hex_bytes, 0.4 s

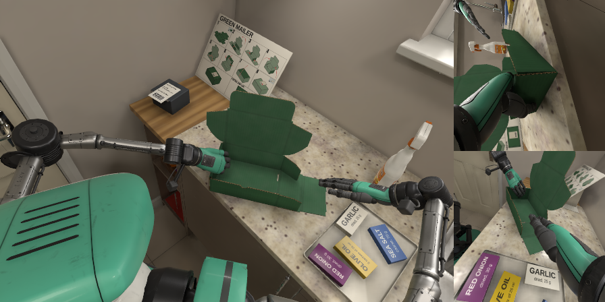R 368 683 373, -31 93 -19, -58 -3 81, 30, tips 56 104 74, 27 144 97, 5 153 102, -17 145 97, -40 123 85. L 8 763 589, 16 76 63, -95 -4 30, 8, tips 15 -35 125, 21 -58 126, 4 -57 126, -13 -57 122, -27 -59 109. Base. Camera 1708, 4 76 65, 100 -5 0

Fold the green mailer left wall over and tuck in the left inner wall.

7DB8ED8369467167B9B0880080080080080080080080080080080080080080080070E8F98EC9297EE986FFF82A6AE7597F28CA7B580B8427D380B8457EB800828801800800800
